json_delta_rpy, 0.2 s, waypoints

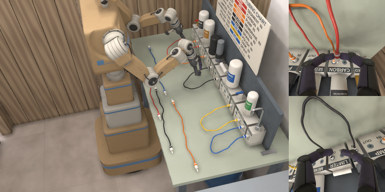R 511 -206 103, 42 -6 -91, 42 90 14, 18, tips 0 -17 130, 0 17 131. L 507 129 96, 41 1 -91, -9 100 -3, 9, tips 0 14 129, 0 -12 130. Base. Camera -21 -1497 1428, 9 66 -74, 98 -21 -7

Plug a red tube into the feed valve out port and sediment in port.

{"right": {"position": {"x": -0.1, "y": -0.1, "z": 0.0}, "grip": 0.13, "thumb": {"thumb_x": 0.0, "thumb_y": -0.7, "thumb_z": -0.1}, "index": {"index_x": 0.0, "index_y": 0.1, "index_z": -0.1}}, "left": {"position": {"x": 37.4, "y": 38.2, "z": -2.1}, "grip": 0.00, "thumb": {"thumb_x": 0.0, "thumb_y": -5.8, "thumb_z": -3.5}, "index": {"index_x": 0.0, "index_y": 8.2, "index_z": -4.3}}}
